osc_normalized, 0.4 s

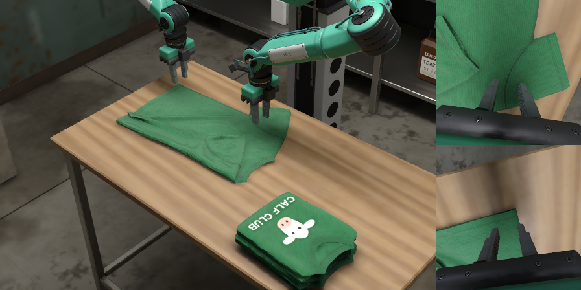R 410 -136 52, 0 0 -100, -100 1 0, 32. L 396 210 51, 0 0 -100, -100 1 0, 34. Base. Camera 1554 1310 1177, -53 -59 -61, -72 69 -5

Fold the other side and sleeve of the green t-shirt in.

[0.001, -0.023, -0.013, 0.000, 0.000, 0.000, 0.42, -0.168, -0.006, 0.008, 0.000, 0.000, 0.000, 0.38, 0.000, 0.000, 0.000]
